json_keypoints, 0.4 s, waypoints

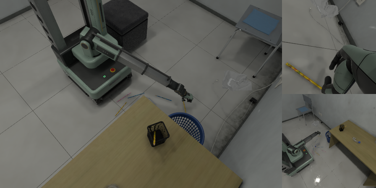R 852 366 99, 13 -12 -98, 66 75 0, 10, tips 18 29 107, 18 65 108, 7 44 74, -10 40 66. Camera 1054 -527 1624, -32 37 -87, 72 69 3
{"arm": {"points": [836.3, 380.0, 217.6, 841.9, 354.5, 99.5, 861.8, 377.0, 99.4], "thumb": [17.7, 29.3, 106.6], "index": [17.6, 64.8, 108.0], "middle": [6.5, 43.9, 74.2], "ring": [-10.1, 40.5, 65.9]}}

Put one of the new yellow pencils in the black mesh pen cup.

{"arm": {"points": [848.8, 369.2, 150.1, 844.7, 352.4, 30.3, 864.9, 375.2, 30.3], "thumb": [17.7, 29.2, 106.7], "middle": [6.5, 44.0, 74.3], "ring": [-10.1, 40.5, 66.0]}}
